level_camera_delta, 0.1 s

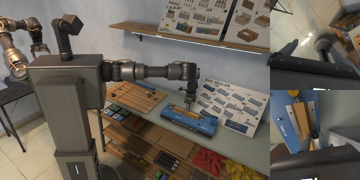R 391 781 1027, 0 100 0, 51 0 86, 31. L -755 506 1330, 0 100 0, 100 0 3, 110. Base. Camera 864, 0 52 86, 100 1 0

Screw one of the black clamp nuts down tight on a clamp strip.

R500499500500445500500 L500500500 B500500500
